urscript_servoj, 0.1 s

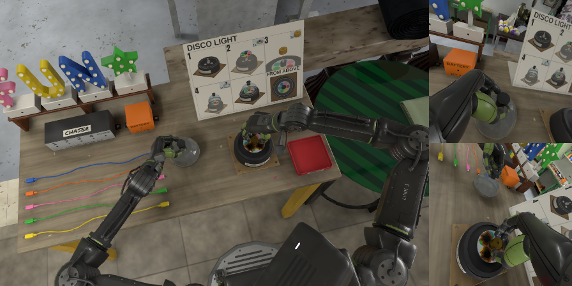R joints 103 38 -103 101 94 -47 8, 505 -60 100, 1 0 -100, 57 82 0, 25, tips 16 28 124, 25 67 125, 6 68 125, -10 43 56, -22 42 51. L joints 65 67 -73 112 56 -30 92, 543 192 93, 22 -76 -61, -96 -28 0, 10, tips 16 -29 124, 16 -63 126, 6 -45 63, -10 -43 56, -22 -42 51. Torso joints 372. Base. Camera 81 135 1084, 41 -5 -91, -21 -98 -4
servoj([1.8006, 0.6667, -1.7937, 1.7614, 1.6400, -0.8148, 0.1329]) # right
rq_move(189) # right
set_thumb([0.016, 0.028, 0.124]) # right
set_index([0.025, 0.067, 0.125]) # right
set_middle([0.006, 0.068, 0.125]) # right
set_ring([-0.010, 0.043, 0.056]) # right
set_little([-0.022, 0.042, 0.051]) # right
servoj([1.1339, 1.1765, -1.2683, 1.9537, 0.9697, -0.5238, 1.6105]) # left
rq_move(229) # left
set_thumb([0.016, -0.029, 0.124]) # left
set_index([0.016, -0.063, 0.126]) # left
set_middle([0.006, -0.045, 0.063]) # left
set_ring([-0.010, -0.043, 0.056]) # left
set_little([-0.022, -0.042, 0.051]) # left
set_torso([0.372])
set_base([0.000, 0.000, 0.0000])

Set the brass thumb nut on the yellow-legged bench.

servoj([1.9050, 0.6330, -1.9125, 1.8677, 1.3602, -0.8236, 0.7248]) # right
rq_move(182) # right
set_thumb([0.015, 0.026, 0.124]) # right
set_index([0.024, 0.069, 0.125]) # right
set_ring([-0.010, 0.041, 0.061]) # right
set_little([-0.022, 0.040, 0.055]) # right
servoj([1.1352, 1.1767, -1.2681, 1.9542, 0.9707, -0.5251, 1.6102]) # left
rq_move(255) # left
set_thumb([0.017, -0.040, 0.121]) # left
set_index([0.017, -0.053, 0.123]) # left
set_base([0.000, 0.000, 0.0001])
